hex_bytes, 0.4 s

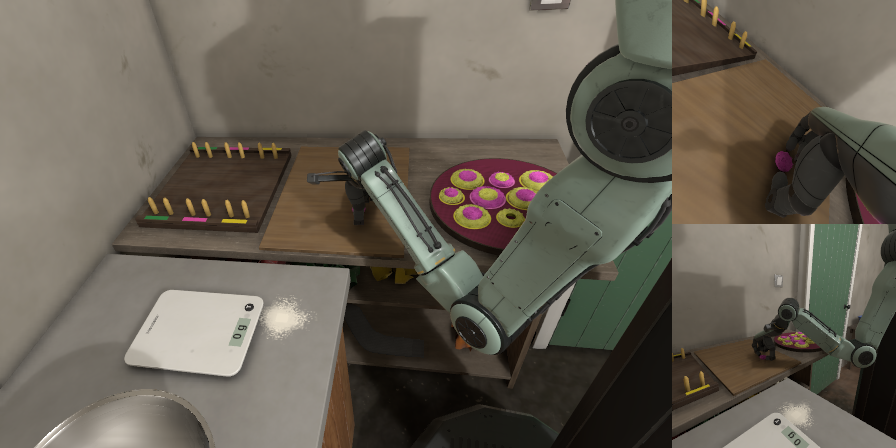R 5 628 761, 0 100 0, 10 0 100, 25, tips 22 25 129, 22 87 130, 8 53 89, -13 48 80. Base. Camera 642, -5 66 75, 100 8 0

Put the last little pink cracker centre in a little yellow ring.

800800800800800800F0D80087E80180C78C808800800800800800800800800800
